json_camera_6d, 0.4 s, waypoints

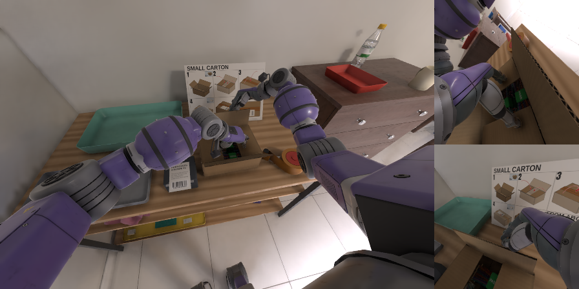R 68 -150 640, -59 72 36, -33 -63 70, 0, tips 15 42 123, 21 52 126, 4 50 125, -12 51 122. L 56 14 582, -8 45 89, -94 27 -22, 96, tips 16 10 123, 24 -104 125, 6 -103 125, -10 -40 66. Base. Head -22 50. Camera 566, 0 -64 -77
{"right": {"position": [0.068, -0.150, 0.640], "rotation": [-0.733, -0.295, -0.613, -0.332, -0.630, 0.702], "gripper": 0.000, "thumb": [0.015, 0.042, 0.123], "index": [0.021, 0.052, 0.126], "middle": [0.004, 0.050, 0.125], "ring": [-0.012, 0.051, 0.122]}, "left": {"position": [0.056, 0.014, 0.582], "rotation": [0.338, 0.853, -0.398, -0.937, 0.267, -0.223], "gripper": 0.096, "thumb": [0.016, 0.010, 0.123], "index": [0.024, -0.104, 0.125], "middle": [0.006, -0.103, 0.125], "ring": [-0.010, -0.040, 0.066]}, "base": [0.000, 0.000, 0.000], "head": [-0.384, 0.873]}

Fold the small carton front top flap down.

{"right": {"position": [0.078, -0.107, 0.606], "rotation": [-0.718, -0.275, -0.639, -0.343, -0.659, 0.670], "gripper": 0.000, "thumb": [0.015, 0.043, 0.123], "index": [0.021, 0.048, 0.125], "middle": [0.004, 0.049, 0.124], "ring": [-0.012, 0.051, 0.122]}, "left": {"position": [0.056, 0.015, 0.583], "rotation": [0.336, 0.853, -0.400, -0.938, 0.266, -0.221], "gripper": 0.083, "thumb": [0.017, 0.006, 0.124], "index": [0.024, -0.103, 0.126], "middle": [0.006, -0.104, 0.125], "ring": [-0.010, -0.040, 0.066]}, "base": [0.000, 0.000, 0.000], "head": [-0.384, 0.872]}
